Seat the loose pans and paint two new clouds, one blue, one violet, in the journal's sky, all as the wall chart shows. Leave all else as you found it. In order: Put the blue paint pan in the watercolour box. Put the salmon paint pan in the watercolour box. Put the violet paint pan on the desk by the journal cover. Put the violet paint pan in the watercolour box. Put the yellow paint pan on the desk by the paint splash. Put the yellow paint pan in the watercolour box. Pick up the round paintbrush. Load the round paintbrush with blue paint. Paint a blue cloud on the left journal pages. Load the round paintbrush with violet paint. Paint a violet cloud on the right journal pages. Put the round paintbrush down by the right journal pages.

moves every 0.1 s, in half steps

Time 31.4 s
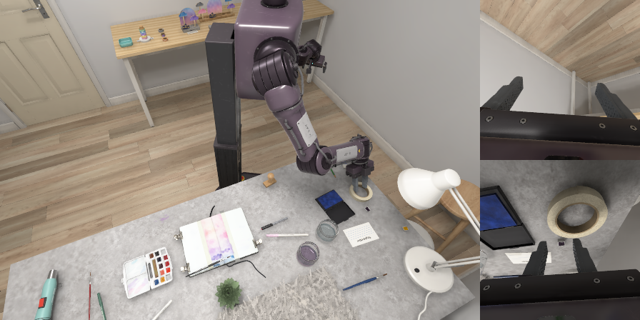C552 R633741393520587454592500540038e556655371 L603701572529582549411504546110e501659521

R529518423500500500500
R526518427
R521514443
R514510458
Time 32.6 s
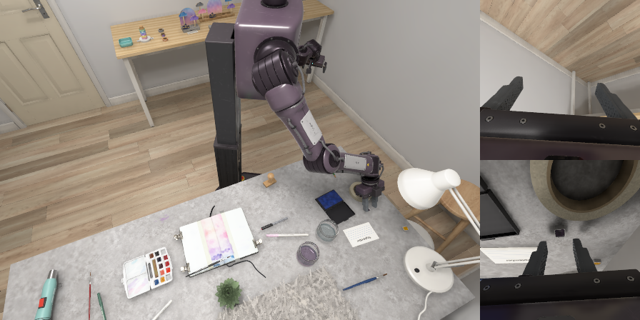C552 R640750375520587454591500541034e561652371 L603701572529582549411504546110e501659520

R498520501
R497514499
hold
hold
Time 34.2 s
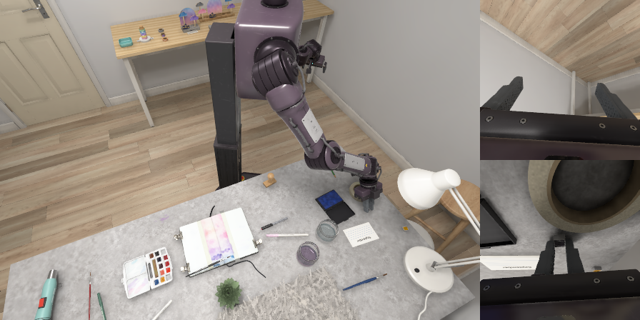C552 R640754375521587455591501542016e562652373 L603701572529582549411504546110e501659520

R495470503e497494481
R488460520
R483454539
R473462563
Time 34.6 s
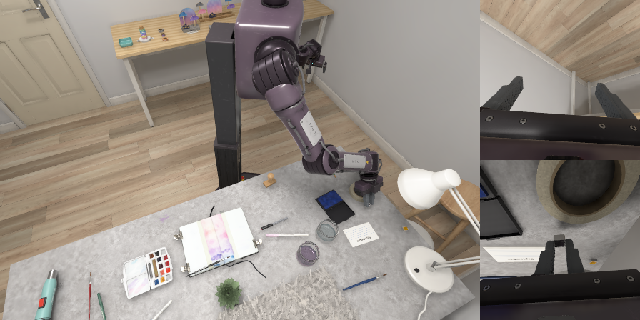C552 R638746380521587455591500542016e559652368 L603701572529582549411504546110e501659520

R465472578
R463476586
R463474584
R463474584
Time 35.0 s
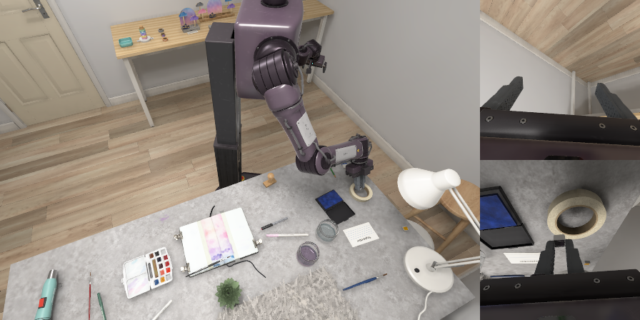C552 R630740398521587455591500542016e555656372 L603702572529582549411504546110e501659520

R466474580
R471464568
R477454549
R487456526
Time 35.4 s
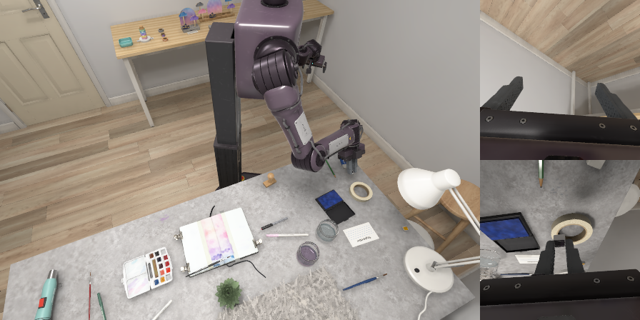C552 R624732413521587455591500542016e552659377 L603702572529582549411504546110e501659520

R495466507
R497482499
R497494499
hold
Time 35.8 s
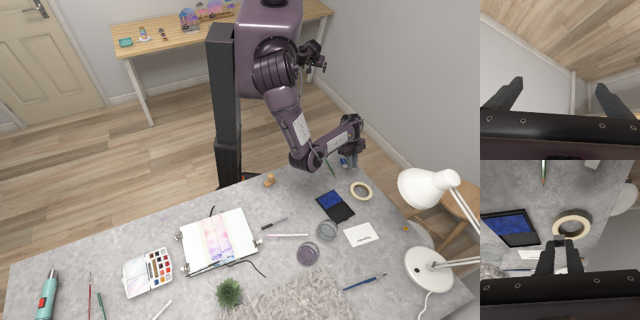C552 R624727415521587455591501542016e551660377 L603701572529582549411504546110e501659521

hold
B500502496
B498507485
B496513470
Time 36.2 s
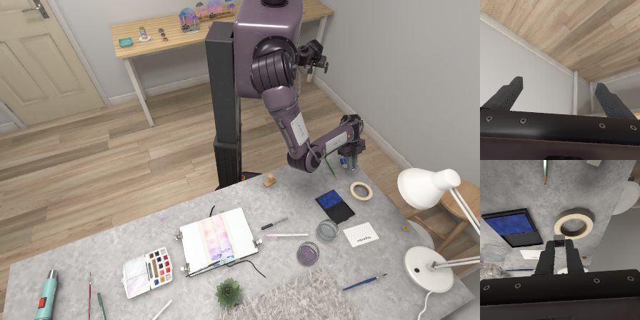C552 R622727413519587454592501539016e550660378 L606701571530582548413504549110e502659522

R498498501 B494520455
B493525443
B493529436
B493531432
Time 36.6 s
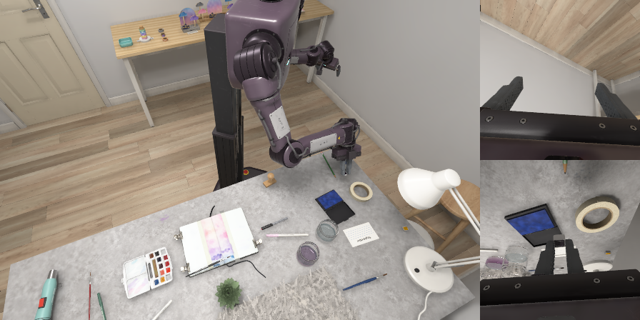C552 R612727405511587451597500522016e536660383 L625701564539582542423504563110e512659533

B493530433
B493528437
B494524446
B495518458
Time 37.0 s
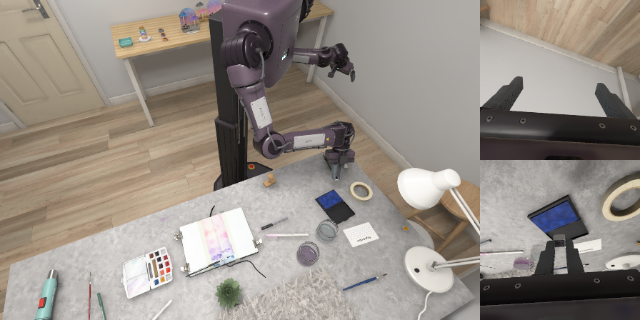C552 R601727400502587450600501504016e521660392 L643702553546582534436504576110e527659544

B497512473
B499505488
hold
hold
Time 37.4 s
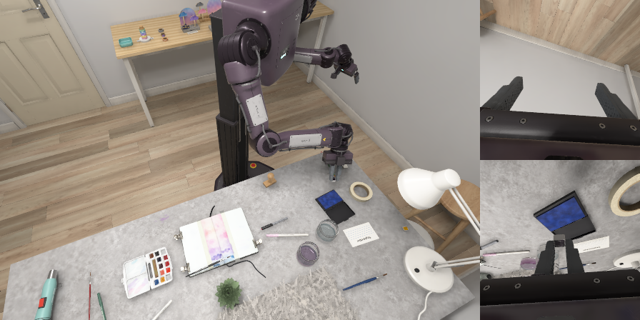C552 R599727398500587450600501501016e517660395 L646702550547582533438504579110e532659547

hold
hold
hold
hold
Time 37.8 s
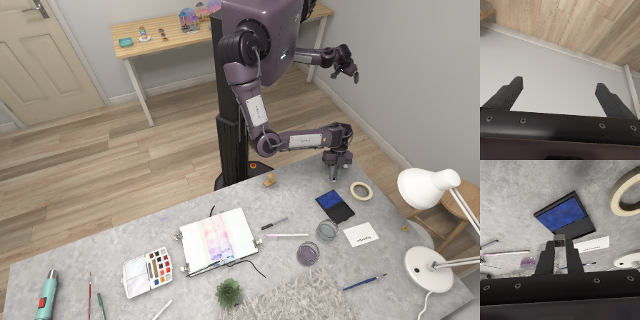C552 R599727398500587450600501501016e518660395 L645702551547582532438504579110e531659546

hold
hold
R480498497
R459498492500502500500
R434498488500504500500
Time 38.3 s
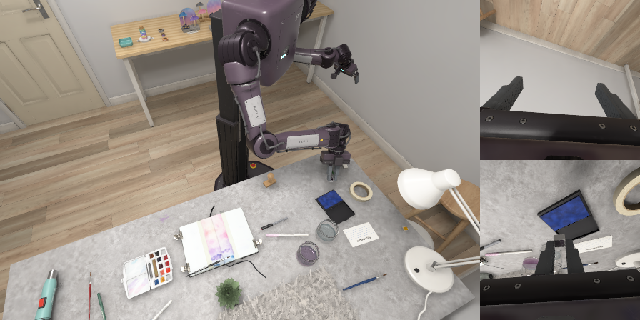C552 R595727398500587450600501500016e514660394 L646702551547582532438504579110e531659546

R414498485500504500500
R402498483500504500500
R396498481500506500500
R394498480500506500500
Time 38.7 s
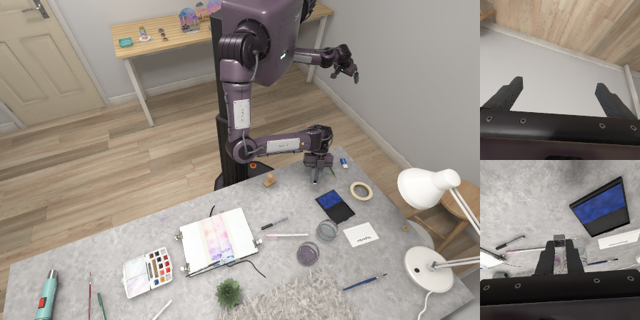C552 R575727394498587450600500497016e495660388 L645701551547582532438504579110e531659546

R394500480500506500500
R395500482498506501500
R395498482498506501500
R392500481500504500500
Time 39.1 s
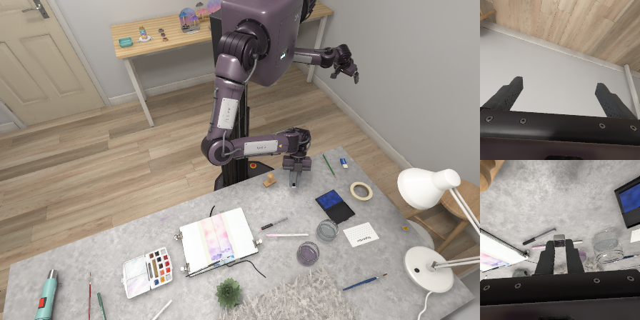C552 R551726390496587450600500492016e476652381 L645701550547582532438504579110e531659546

R395502482500504500500
R395500482500504500500
R395500482500504500500
R396502484500506500500
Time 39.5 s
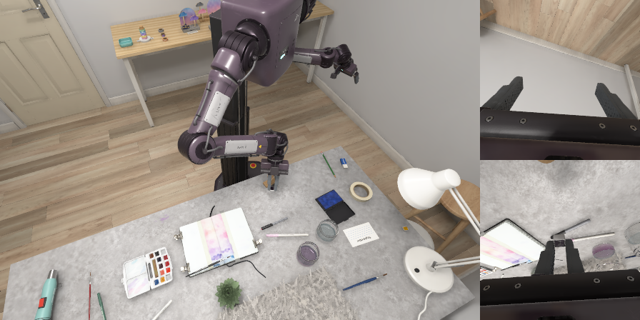C552 R528727386495587450599500490016e464636370 L645701550547582533438504579110e532659546

R397502483
R408500486501504502500
R420500487501504502500e499442473
R420502491501504502500e504450478
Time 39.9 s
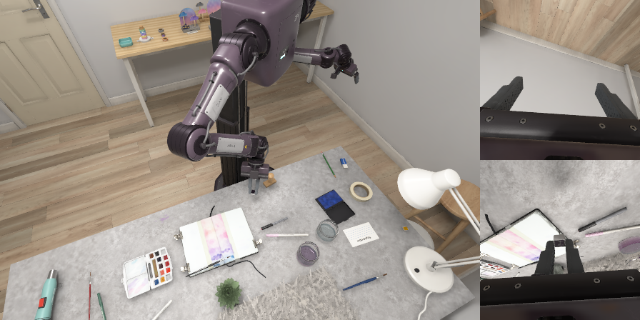C552 R508727382493587451599500486016e463620361 L646701550547582533438504579110e532659546

R411500487500504500500e504456482
R403500484500504500500e493464492
R393500483498504501500e484472500
R392500481497504499500
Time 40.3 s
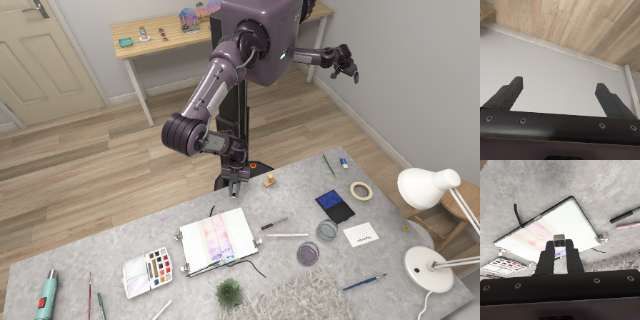C552 R487727378491587451598500483016e462611358 L645701550547582533438504579110e532659546

R391500484500504500500
R394500485500504500500
R396500484500506500500
R397506483
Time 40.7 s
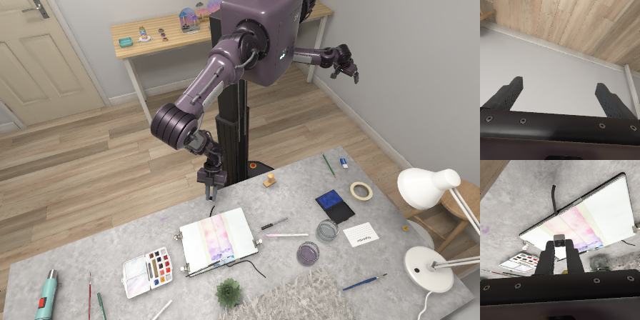C552 R463727374490587451598500479016e457605360 L645701550547582533438504579110e532659546

R408530486500504500500
R426556490500506500500e500540509
R457578496
R482588501499504503500
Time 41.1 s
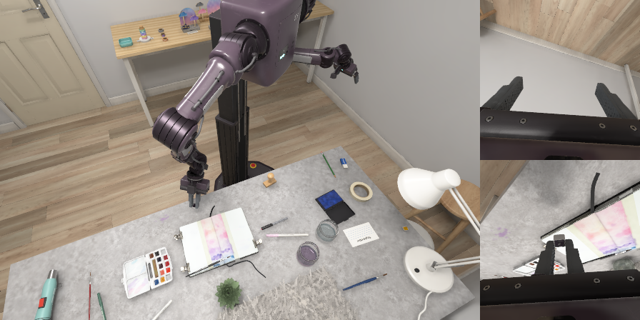C552 R447739371489587452597500477016e457613361 L645701550547582533438504579110e532659546

R500576500
R501556502500502500500
R501536502
R499520503500500500512
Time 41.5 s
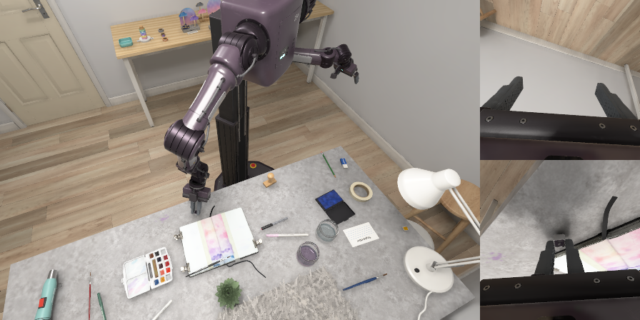C552 R447753371488587452597500475016e460624365 L645701550547582533438504579110e532659546

R501508502
R501502502 L499500503
hold
hold
hold
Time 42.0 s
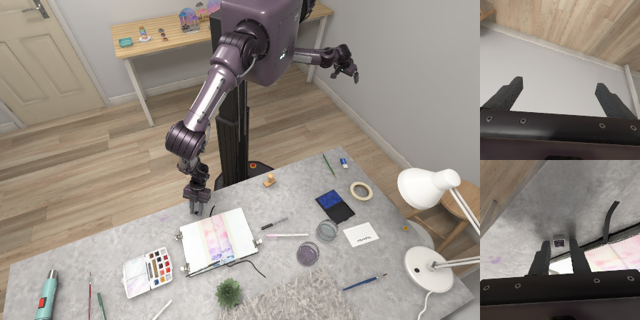C552 R447754371488587452597500475028e460625365 L645701550547582533438504579110e532659546

hold
hold
hold
R501500502
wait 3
R501484502502500499500
R501470502504500500500
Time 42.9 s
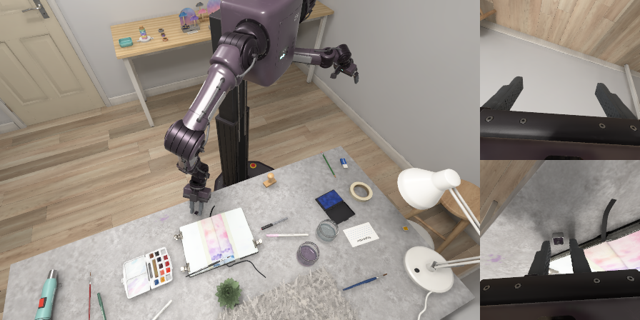C552 R447752371488587452597500475028e460624365 L645701550547582533438504579110e532659546

R498472501512500498500
R501480502521500493500
R501482502529500491500
R499484503532500492500
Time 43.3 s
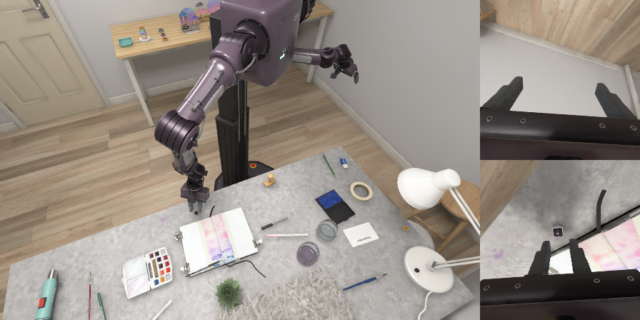C552 R447747371492595469597500475028e458613361 L645701550547582533438504579110e532659546

R500484504532500492500
R501486506532500492510
R501494506530500493500
R499502507527500495500
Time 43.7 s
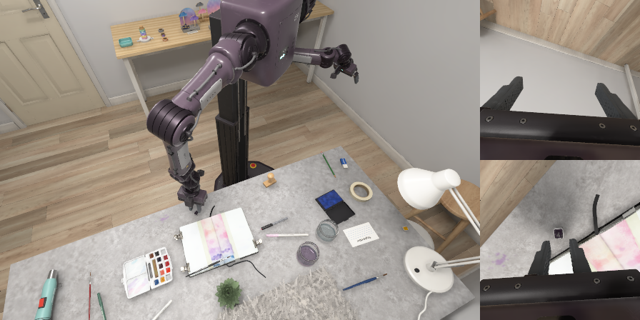C552 R447746372498600492597500475028e456603360 L645701550547582533438504579110e532659546

R498506505519500494500
R499508503513502495500
hold
hold
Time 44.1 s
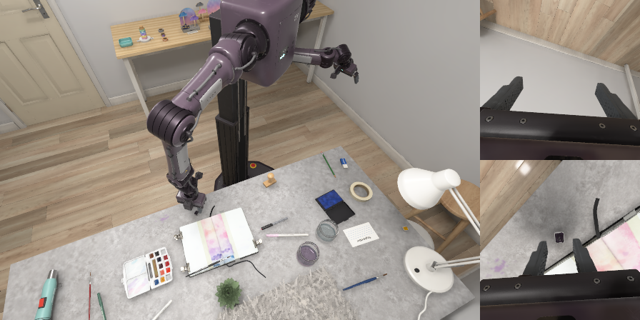C552 R447747373500600500597500474038e456603360 L645701550547582533438504579110e532659546

hold
R502510504500498500492
R500520504
R499526503
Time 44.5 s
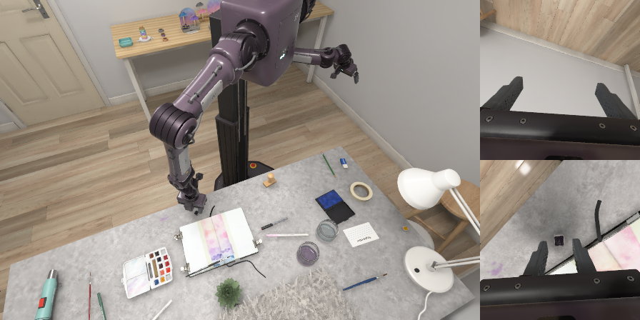C552 R447750373500600500597500475030e457606360 L645701550547582533438504579110e532659546

R499526503
R499522503
R498514501
R499506503
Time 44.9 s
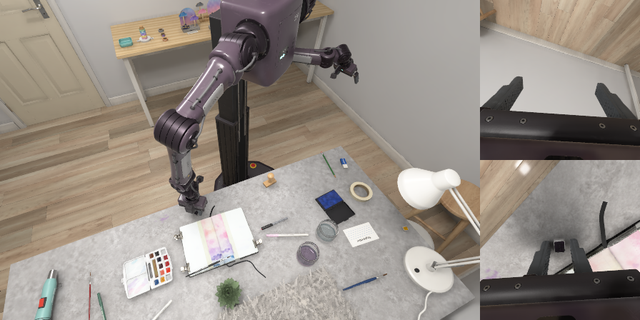C552 R447755373500600500597500475030e458611361 L645701550547582533438504579110e532659546

hold
hold
R501498502500502500482
hold
hold
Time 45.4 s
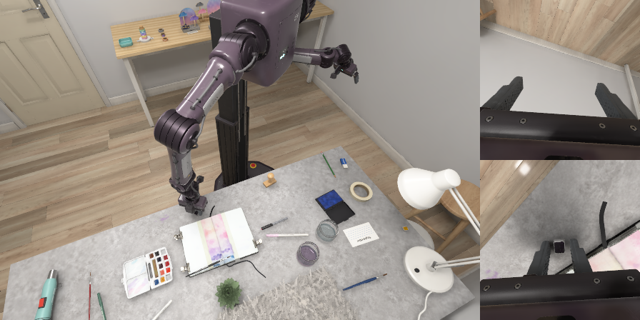C552 R447755373500600500597500474030e458611361 L645701550547582533438504579110e532659546

hold
hold
hold
R498500501
R498500501498500501495
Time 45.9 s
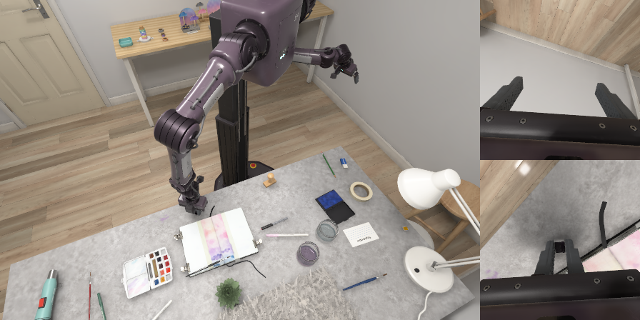C552 R447755373500600500597500474016e458611361 L645701550547582533438504579110e532659546

hold
hold
R501484502500496500500
R497466499500492500500
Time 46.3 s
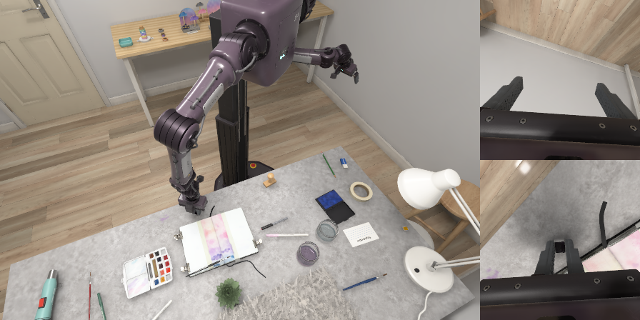C552 R447753373500600500597500475016e458610360 L645701550547582533438504579110e532659546

R486456483499484503500
R475454461496476505500
R459470438492472507500
R448490421490470507500
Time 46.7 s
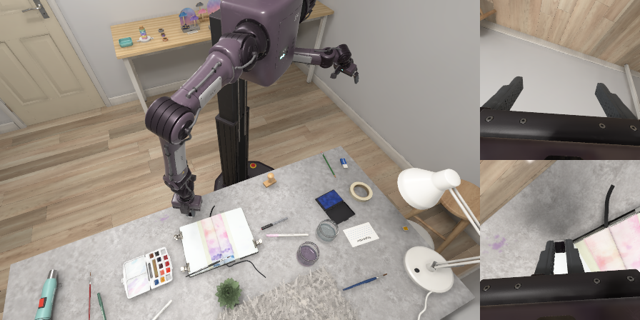C552 R442745364497600496600503492016e456601360 L645701550547582533438504579110e532659546

R442500413489468508500
R441500412487466509500
R442498413488468511500
R444496417490468510500
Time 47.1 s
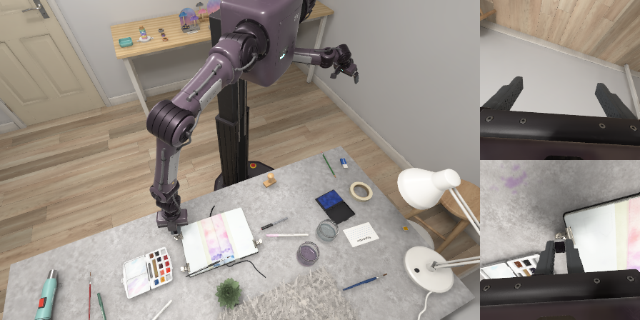C552 R429745344492599486598510516016e456604360 L645701550547582533438504579110e532659546

R449500423489470508500
R455506433490474507500
R473518458494480506500
R488526482496486502500
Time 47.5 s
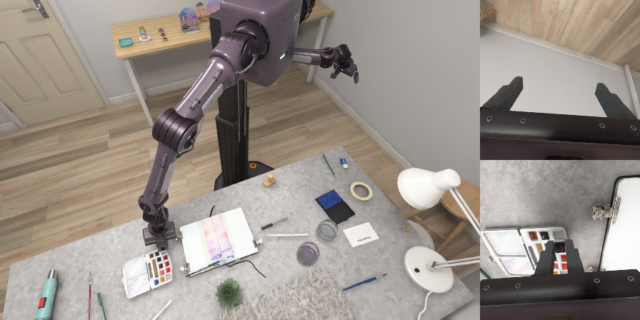C552 R420747330490597479592517535016e457612361 L645701550547582533438504579110e532659546

R496518497
hold
hold
hold
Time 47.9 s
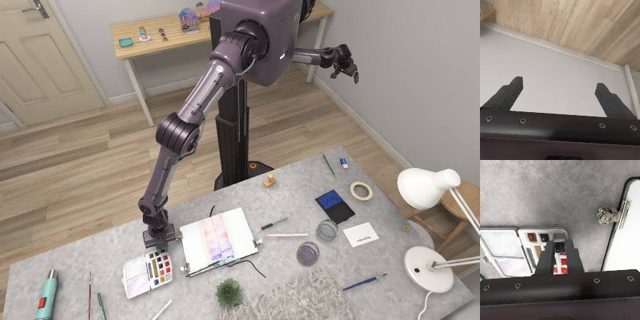C552 R419750329491597478591517537016e457616362 L645701550547582533438504579110e532659546

R496500502498500501500
R493502504
R494502506
R497502504
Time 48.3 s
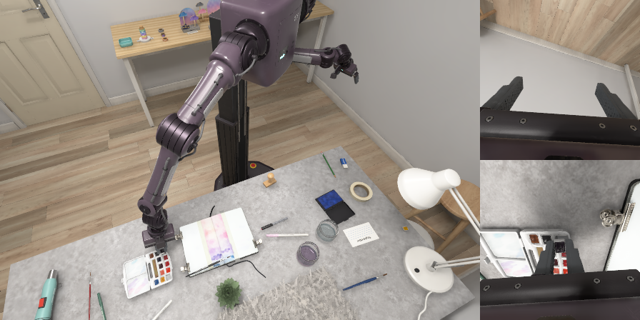C552 R418750329490597477591518537016e457617363 L645701550547582533438504579110e532659546

R501504502
R502504504
hold
R501498506502502499500
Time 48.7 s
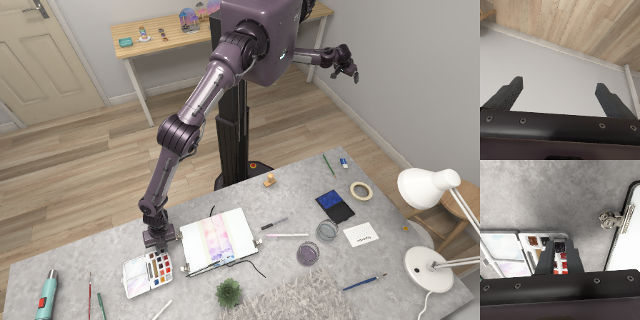C552 R418751330491597477591518537016e457618363 L645701550547582533438504579110e532659546

R501500506513502495500
R501502502524500489500
R502502499527500487500
R500502500526500488500
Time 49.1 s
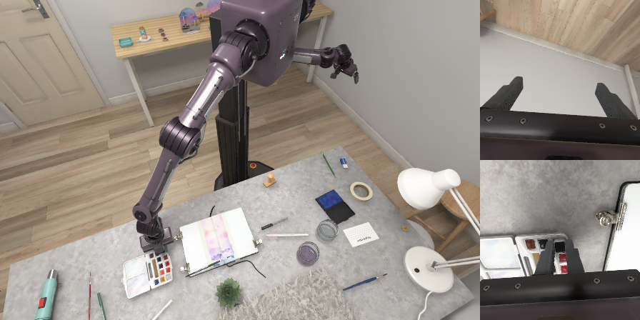C552 R418752330498600495592504539016e457622365 L645701550547582533438504579110e532659546

R498504501517500493500
R499504503506500499510
R502502504500500500506
R501498502
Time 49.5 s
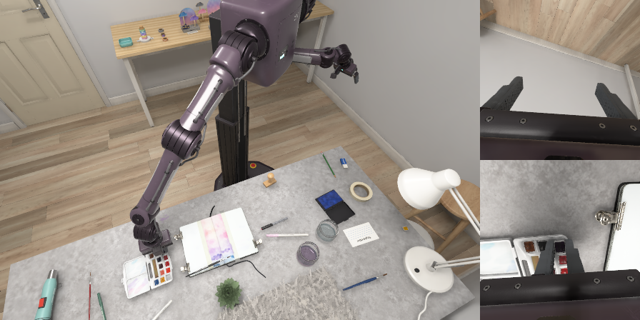C552 R418753330500600500592500539016e457627368 L645701550547582533438504579110e532659546

hold
hold
hold
hold
hold
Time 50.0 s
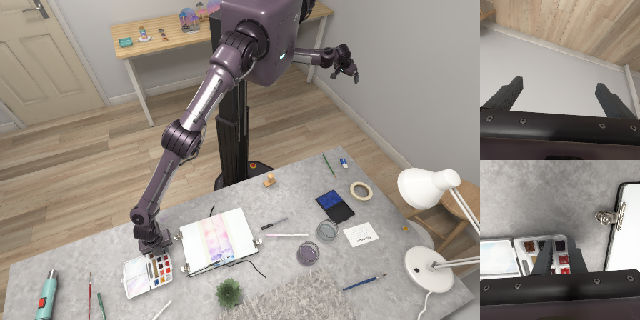C552 R418753330500600500592500539022e457627368 L645701550547582533438504579110e532659546

R501484502
R501466502
R500444500e504436466
R501430502
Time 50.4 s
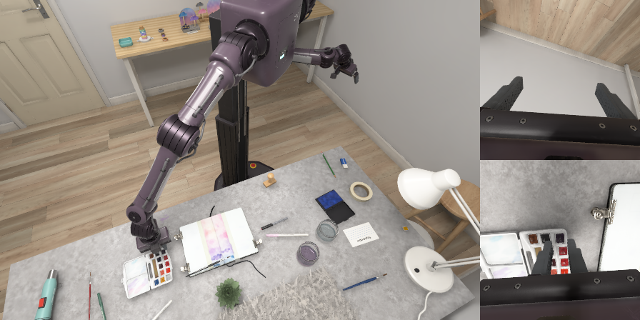C552 R418744330499600499592501539022e457618363 L645701550547582533438504579110e532659546

R498420501
R500424504
R500440504
R500460504
